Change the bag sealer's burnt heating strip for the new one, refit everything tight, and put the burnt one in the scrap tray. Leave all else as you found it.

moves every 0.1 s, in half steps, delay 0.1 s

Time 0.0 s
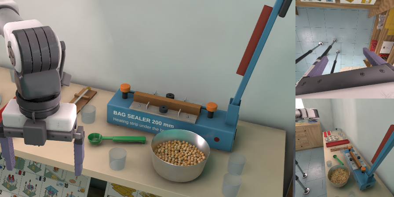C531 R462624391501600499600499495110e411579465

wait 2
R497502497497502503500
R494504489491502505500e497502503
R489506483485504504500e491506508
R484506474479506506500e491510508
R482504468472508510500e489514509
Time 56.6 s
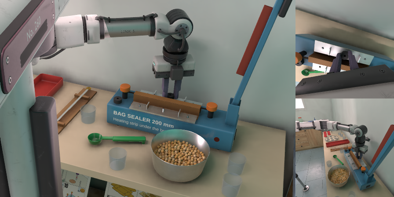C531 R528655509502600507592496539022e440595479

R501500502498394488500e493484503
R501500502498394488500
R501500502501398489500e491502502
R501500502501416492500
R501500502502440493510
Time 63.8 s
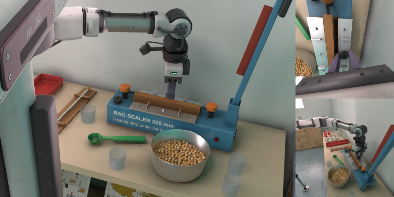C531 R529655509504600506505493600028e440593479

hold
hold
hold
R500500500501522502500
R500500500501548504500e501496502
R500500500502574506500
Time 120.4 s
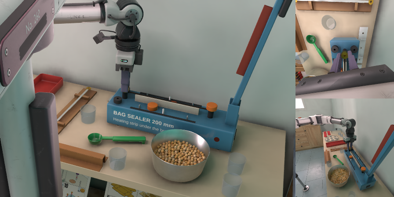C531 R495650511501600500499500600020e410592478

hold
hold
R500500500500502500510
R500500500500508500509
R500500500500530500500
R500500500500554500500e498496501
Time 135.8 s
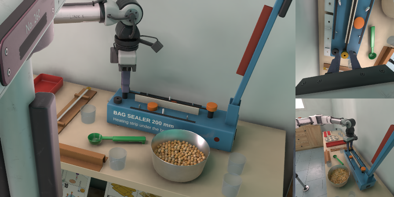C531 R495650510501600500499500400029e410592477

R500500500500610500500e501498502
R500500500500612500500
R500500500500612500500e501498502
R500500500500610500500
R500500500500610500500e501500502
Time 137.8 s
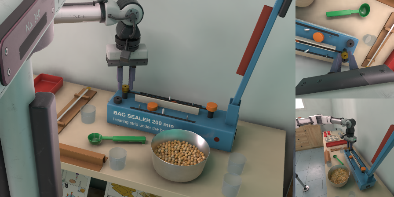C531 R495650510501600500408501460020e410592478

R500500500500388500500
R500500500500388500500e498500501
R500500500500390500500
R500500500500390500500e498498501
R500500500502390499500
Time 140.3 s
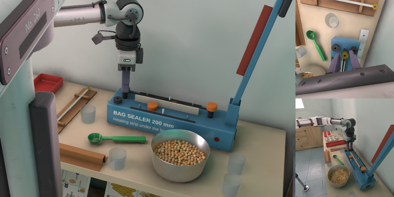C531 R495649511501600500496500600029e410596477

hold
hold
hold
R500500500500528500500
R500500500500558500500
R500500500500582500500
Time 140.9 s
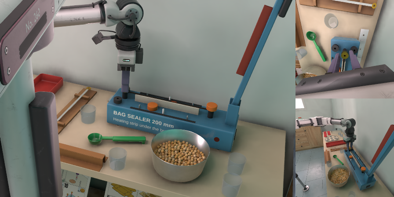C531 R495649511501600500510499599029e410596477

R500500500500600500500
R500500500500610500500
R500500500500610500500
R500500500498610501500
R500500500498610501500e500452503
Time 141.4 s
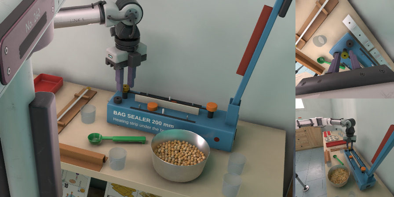C531 R495649511501600501587498549029e410598477

R500500500500610500500
R498498501500610500500e497482500
R502502499500610500500
R501500502500610500500e501500502
R500500500500610500500
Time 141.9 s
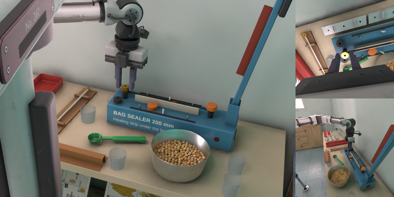C531 R495650511501600500591499458029e410592477

R500500500500610500500e501498502
R500500500500612500500
R500500500500612500500e501498502
R500500500500610500500
R500500500501610502500e501498502
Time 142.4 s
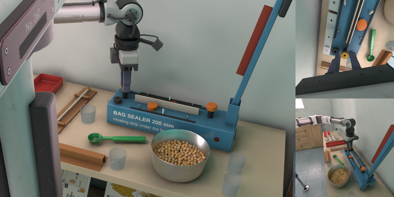C531 R495650511502600500499500400029e410592477

R500500500501610502500
R500500500500610500500e501498502
R500500500498610501500
R500500500500610500500e501500502
R500500500500610500500
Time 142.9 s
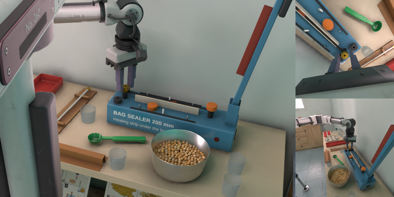C531 R495649511501600500413501450029e410592478

R500500500500610500500e498498501
R500500500500610500500
R500500500500608500500e501498502
R500500500498592501500
R500500500500570500471
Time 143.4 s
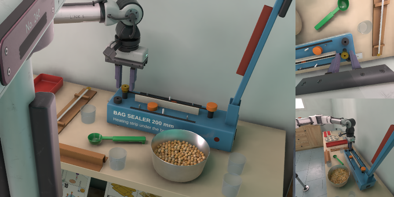C531 R495650510501600501408501540029e410592478

R500500500500544500500
hold
R500500500500478500500e501494502
R500500500500442500500
R500500500500416500500e498498501
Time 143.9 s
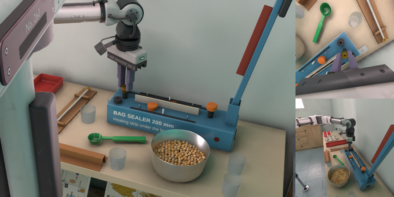C531 R495649511501600500419501559020e410592478

R500500500500398500500
R500500500500390500500e498500501
R500500500502390499500
R500500500502390499500e498498501
R500500500500390500500
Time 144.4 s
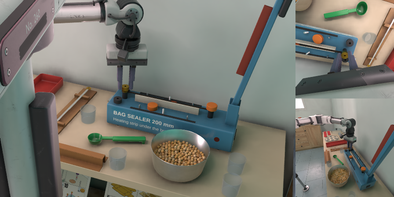C531 R495649511501600500406501467020e410592478

R500500500500390500500e498498501
R500500500502390499500
R500500500502390499500e498498501
R500500500500390500500
R500500500500390500500e498498501
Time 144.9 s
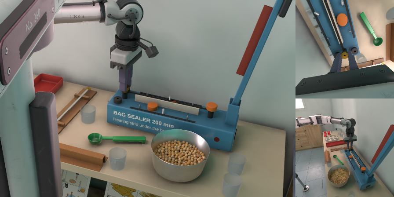C531 R495649511501600500481500402020e410592478

R500500500502388499500
R500500500500388500500e498498501
R500500500500390500500
R500500500500390500500e501498502
R500500500500390500500
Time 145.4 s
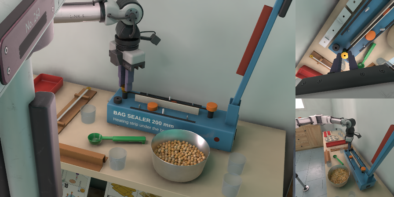C531 R495649511501600500575499434020e410592478

R500500500500390500500e501498502
R500500500500390500500
R500500500500390500500
R500500500500390500500
R500500500501388502500
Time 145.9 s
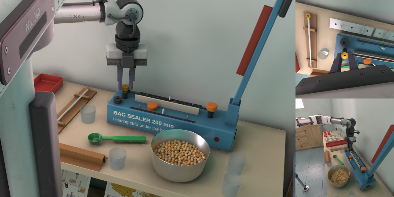C531 R495649511501600500598499521020e410593478

R500500500501388502500
R500500500502390499500
R500500500502394499500
R500500500500406500500
R500500500500426500500
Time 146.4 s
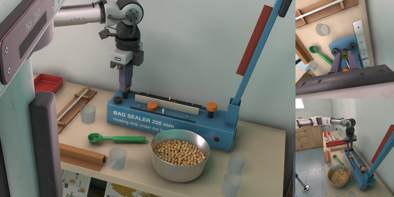C531 R495649511501600501523499597020e410597477

R500496500500458500500
R500492500500486500500
Re494444499
Re494446499
R500500500500500500500
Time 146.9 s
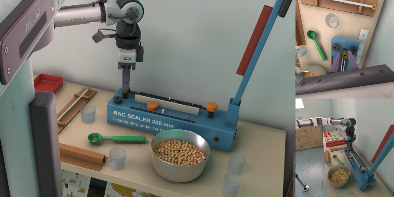C531 R495648511501600500496500600020e411597477

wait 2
R500496500
R500492500
R500488500
R500486500500502500500
R503480500500508500500
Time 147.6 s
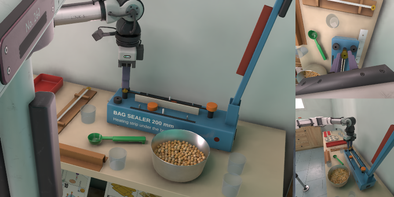C531 R495646511501600500496500600020e411597478

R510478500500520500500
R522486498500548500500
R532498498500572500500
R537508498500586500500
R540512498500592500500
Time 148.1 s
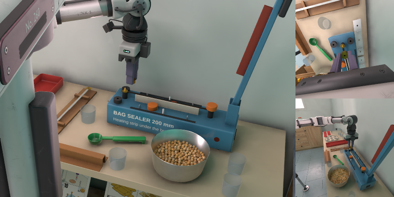C531 R501644510501600500546499589020e416596479

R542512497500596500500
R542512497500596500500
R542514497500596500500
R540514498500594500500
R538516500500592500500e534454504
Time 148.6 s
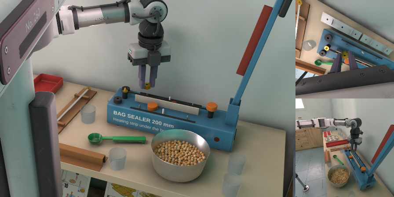C531 R513647509501600500598499519021e427598479

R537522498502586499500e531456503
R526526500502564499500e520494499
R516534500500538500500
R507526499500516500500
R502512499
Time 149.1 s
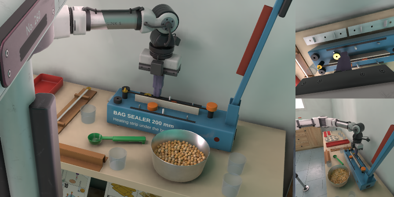C531 R519655509501600500595499469000e433595479

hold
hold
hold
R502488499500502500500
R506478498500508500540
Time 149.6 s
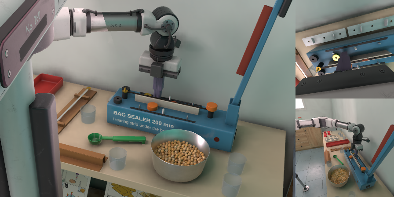C531 R519654509501600500595499469000e432594479

R518470490499524498500
R535468482499542496500
R554468474501564494500e534486498
R566470467502580493500
R572470465502588493500
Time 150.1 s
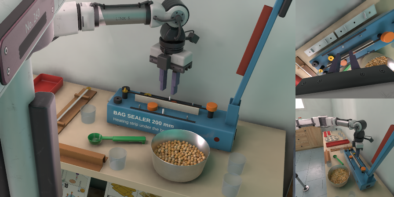C531 R530645503506600500570496429040e440591479

R573470466504592492500
R575470465505594491500
R572472465505590491500
R564478468505580491500
R551488474507566492500e537484488
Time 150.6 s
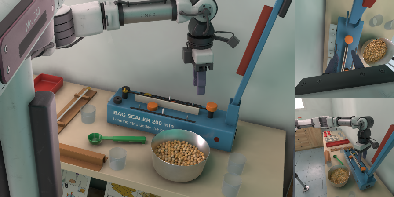C531 R549638494512599497494498400040e454591476

R536508484505546493500e525490493
R522524490503528495500
R511532494502514499500
R503526497
R500516500
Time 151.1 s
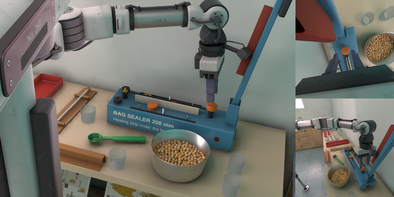C531 R555643491514599496469501405040e458592474

hold
R498502501
hold
R500500500
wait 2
R502510499499500498500
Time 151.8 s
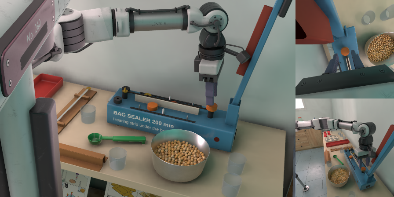C531 R555644491514599496469501405040e458593474

R505522496
R505528496
R503526497
R502516499
hold
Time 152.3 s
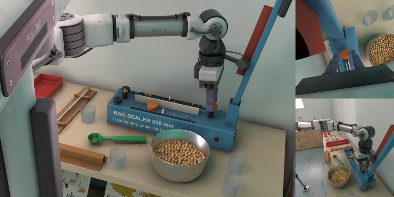C531 R556650490515599496469501405040e458596474

R500500500
R500500500500500500460
hold
hold
hold
hold
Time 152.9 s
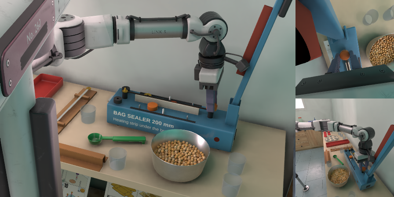C531 R556650490515599496469501405029e458596474

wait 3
R500494500
R500488500
R500482500
R500476500
R500486500
R500490500
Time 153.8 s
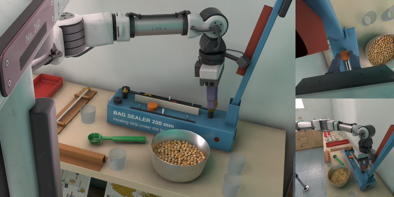C531 R556646490515599496469501405029e459594474

R500492500
hold
hold
hold
R493502501500488500500
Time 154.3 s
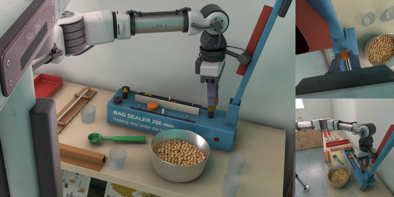C531 R556645490515599496469501405029e459594474

R484502500500474503500e487494506
R473500501498450504500e475486507
R463500502498430504500
R454500504498418504500
R451498503500412503500
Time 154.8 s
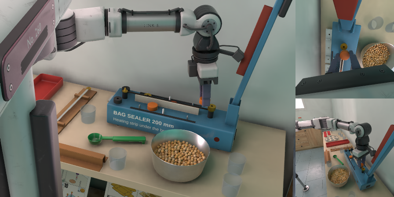C531 R548645491513599502520499402029e451592477

R451500503501408502500e464488509
R451502503501408502500e459486507
R453504502502410499500e464490506
R456508503503416497500
R466518502503434497500
